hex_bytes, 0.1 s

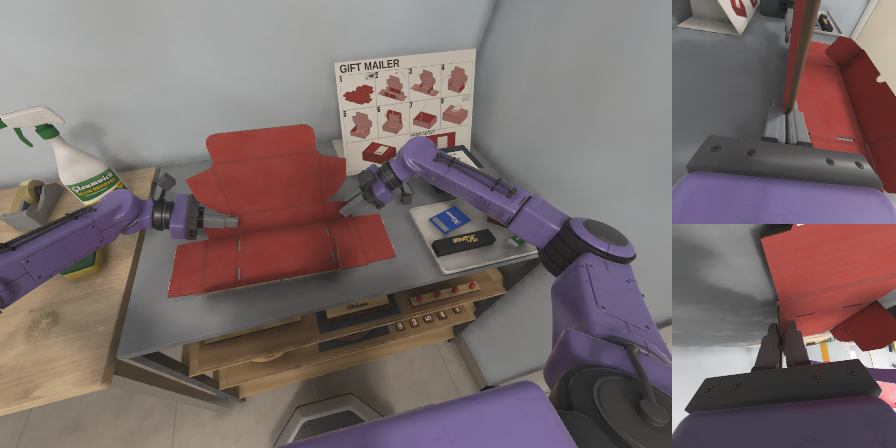R 23 508 462, -75 64 -15, 19 0 -98, 12. L -245 489 408, 91 37 21, 21 5 -98, 6. Base. Head -12 51. Camera 549, 0 78 63, 100 0 0

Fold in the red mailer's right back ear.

7F582E7FB8F481D8CCDEA800800800800800800F2F800800800800800
